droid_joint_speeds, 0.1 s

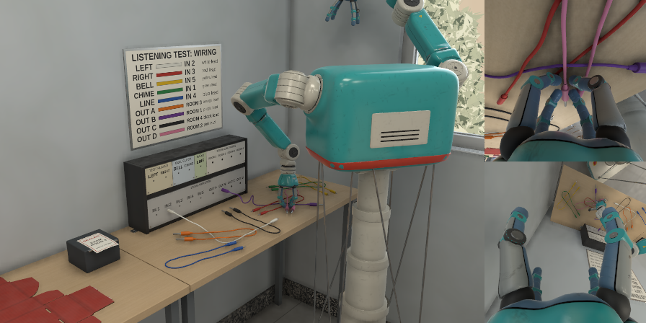R joints 136 28 -87 29 124 -114 -62, 481 -90 1487, 14 10 -98, -17 98 7, 126, tips 0 -73 123, 72 0 123, 0 72 123, -72 0 123. L joints 77 30 -121 92 87 -45 -168, 340 179 777, -17 6 -98, 41 -90 -13, 19, tips 0 17 123, 17 0 123, 0 -16 123, -16 0 123. Torso joints 550. Base. Camera -1316 776 1485, 93 -23 -29, -24 -97 -1

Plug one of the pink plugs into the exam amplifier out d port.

[0.00, 0.00, 0.00, -0.01, 0.00, 0.00, -0.01, 0.00, 0.000, 0.000, 0.000, 0.000, 0.000, 0.000, 0.000, 0.000, 0.000, 0.000, 0.000, 0.000, -0.02, -0.01, -0.01, 0.00, -0.03, 0.01, 0.02, 0.83, 0.000, 0.000, 0.000, 0.000, 0.000, 0.000, 0.000, 0.000, 0.000, 0.000, 0.000, 0.000, 0.000, 0.000, 0.000, 0.00]
